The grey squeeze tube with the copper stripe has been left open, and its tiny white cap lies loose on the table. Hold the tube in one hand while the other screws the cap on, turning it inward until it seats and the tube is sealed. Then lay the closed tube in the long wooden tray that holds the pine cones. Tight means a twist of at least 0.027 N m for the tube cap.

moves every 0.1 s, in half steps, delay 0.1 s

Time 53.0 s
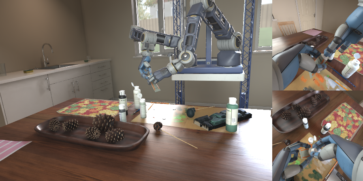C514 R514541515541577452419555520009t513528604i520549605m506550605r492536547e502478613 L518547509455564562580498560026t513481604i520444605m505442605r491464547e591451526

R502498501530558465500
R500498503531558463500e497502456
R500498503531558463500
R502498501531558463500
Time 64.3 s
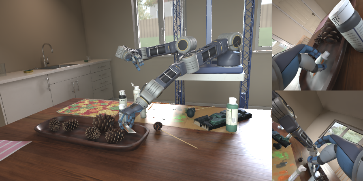C514 R503529536539578451526440425043t512512604i520567605m506567606r492534555e513518648 L481588458474596488584528546027t513482605i520443605m505442606r491464548e573529527

L504518501503500500500e539506449
L505512503502500501500e520508475
Le504504498
L503500502
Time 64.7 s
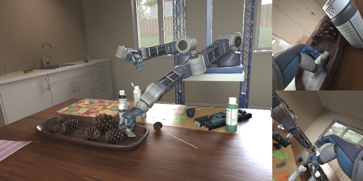C514 R503529536539578451526440425043t512512604i520567605m506567606r492534555e513518648 L481592458474596490584527546027t513482605i520443605m505442606r491464548e580531518

Le493500510
L503500502
hold
hold
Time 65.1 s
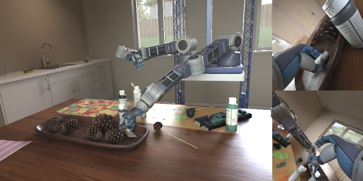C514 R503529535539578451526440425043t512512604i520567605m506567606r492534555e513518648 L481592458474596490584527546026t513481605i520443605m505441606r491464548e579531520

hold
hold
hold
hold
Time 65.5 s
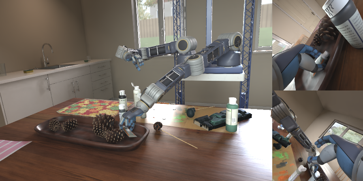C514 R503529535539578451526440425043t512512604i520567605m506567606r492534555e513518648 L482592458474596490584527546026t513481605i520443605m505441606r491464548e579531520

hold
hold
hold
hold
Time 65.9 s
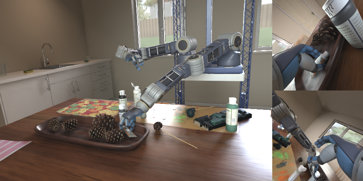C514 R503529535539578451526440425043t512512604i520567605m506567606r492534555e513518648 L481592458474596490584527546026t513481605i520443605m505441606r491464548e579531520

hold
hold
hold
hold
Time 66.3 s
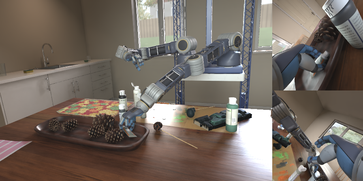C514 R503529535539578451526440425043t512512604i520567605m506567606r492534555e513518648 L481592458474596490584527546026t513481605i520443605m505441606r491464548e579531520

hold
hold
hold
hold
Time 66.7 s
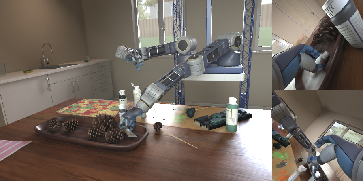C514 R503529535539578451526440425043t512512604i520567605m506567606r492534555e513518648 L481592458474596490584527546026t513481605i520443605m505441606r491464548e579531520

hold
hold
hold
hold
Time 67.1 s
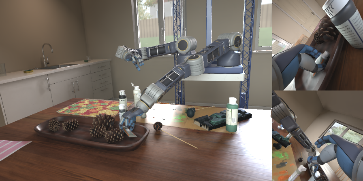C514 R503529535539578451526440425043t512512604i520567605m506567606r492534555e513518648 L481592458474596490584527546026t513481605i520443605m505441606r491464548e579531520

hold
hold
Lt499493498m500505498
hold
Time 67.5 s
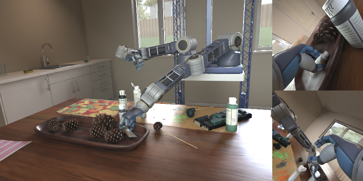C514 R503529535539578451526440425043t512512604i520567605m506567606r492534555e513518648 L481592458474596490584527546026t513481605i520443605m505441606r491464548e579531520

hold
hold
hold
hold
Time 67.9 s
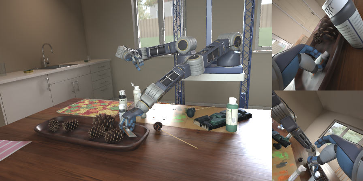C514 R503529535539578451526440425043t512512604i520567605m506567606r492534555e513518648 L482592458474596490584527546026t513481604i520443605m505441606r491464548e579531520

hold
hold
hold
hold
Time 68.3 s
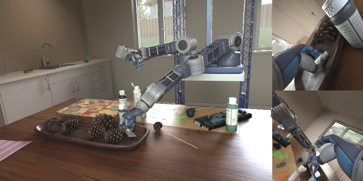C514 R503529535539578451526440425043t512512604i520567605m506567606r492534555e513518648 L482592458474596490584527546026t513481604i520443605m505441606r491464548e579531520

hold
hold
hold
hold
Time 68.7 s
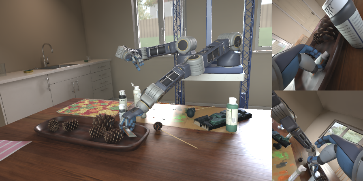C514 R503529535539578451526440425043t512512604i520567605m506567606r492534555e513518648 L482592458474596490584527546026t512481604i520443605m505441606r491464548e579531520

hold
hold
hold
hold
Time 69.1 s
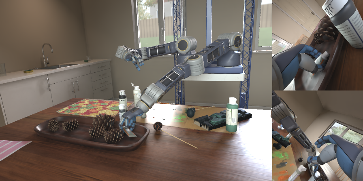C514 R503529535539578451526440425043t512512604i520567605m506567606r492534555e513518648 L482592458474596490584527546026t512481604i520443605m505441606r491464548e579531520

Lt500495500i500502500m500504499
Lt500498500i500501500m500501500
Lt500501500i500499500m500499500
Lt500503500i500497500m500497500
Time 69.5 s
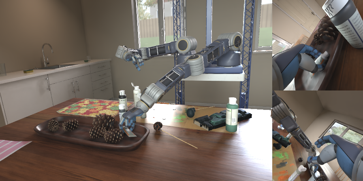C514 R503529535539578451526440425043t512512604i520567605m506567606r492534555e513518648 L482592458474596490584527546027t512481604i520443605m505441606r491464548e579531520

Lt500506500i500495500m500495500
Lt500508500i500492500m500493499r500501503
Lt500509500i500494500m500495499r500502505
Lt500510501m500498500r500502506
